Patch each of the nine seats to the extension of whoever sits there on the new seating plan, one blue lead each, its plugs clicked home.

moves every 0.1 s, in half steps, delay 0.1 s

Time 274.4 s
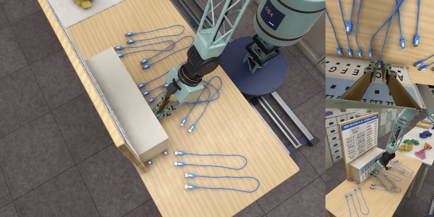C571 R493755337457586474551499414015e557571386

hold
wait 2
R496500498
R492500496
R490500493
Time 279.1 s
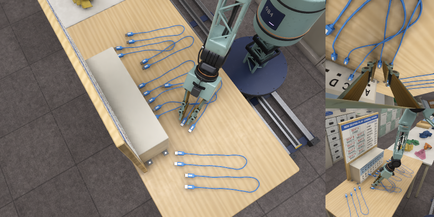C571 R520765334474587457585500447026e555575383

R500500500501500502474
hold
hold
hold
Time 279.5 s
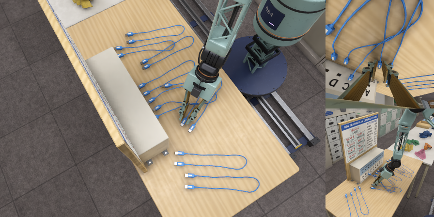C571 R520765334473587458585500447015e555575383

hold
hold
hold
hold
R494480499500504500500
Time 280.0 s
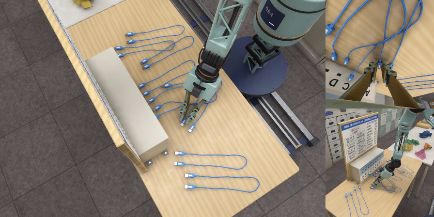C571 R520765334473587458585500447015e555575383

R488462497500508500500
R476458495502520499500
R466470488502532499500
R462482486500538500500
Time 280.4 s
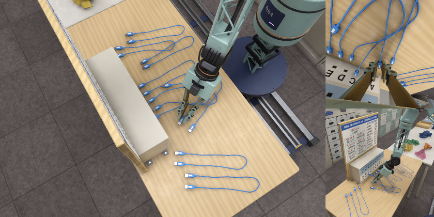C571 R515758333469587461577499436015e560569384

R463484488500540503500
R462486489502538503500
R460488487502536503500
R459490486502526503500
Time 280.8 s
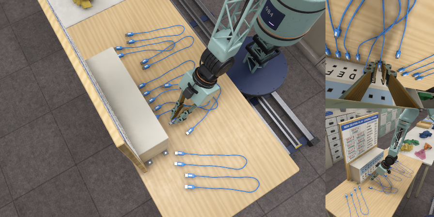C571 R507755330460587471557499418015e564569381

R457494482501516502500
R464502485
R476510488
R486510491
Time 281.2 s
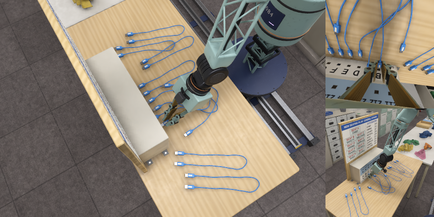C571 R499755327458587475551500414015e563571380

R491504494
R495500496500500503500
hold
R500500500
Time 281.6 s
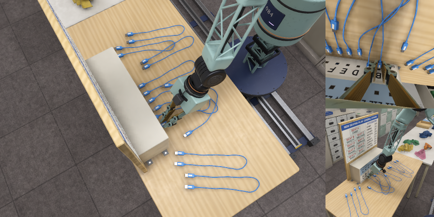C571 R498756327457587474551500414015e562572379

hold
hold
R499500498
R495500496
R491500494
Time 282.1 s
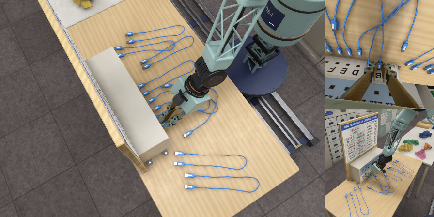C571 R498756326457587475551500414015e562572379

R487498492
R486498491
R482500489
R478500487
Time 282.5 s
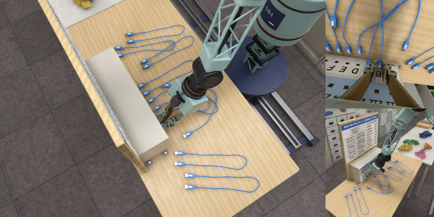C571 R495756325458587475551500414015e561573379

R478500487
R480500487
R486500491
R486500491
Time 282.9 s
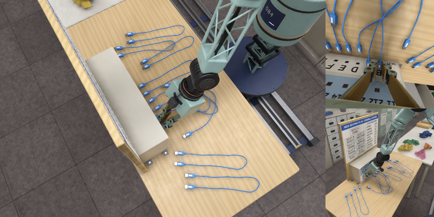C571 R494756324459587475552500414015e561573379

hold
hold
R491500494
R499500498498500504511
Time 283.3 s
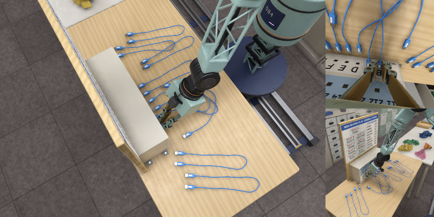C571 R494756324458587475552500414015e561573379

R500500500
hold
hold
R503500500
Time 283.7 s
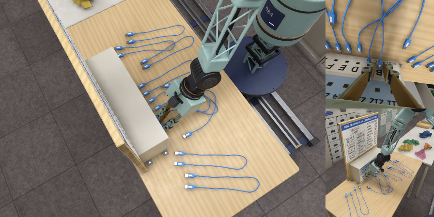C571 R494756324457587474551500414026e561573379

R512482506
R521460512
R535442516
R546444515
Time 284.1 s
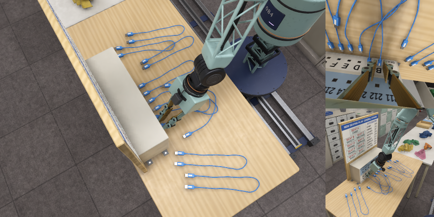C571 R498749326457586474551500414026e565567382

R560468503502498499500
R570502487
R580534473502498499500
R583546467
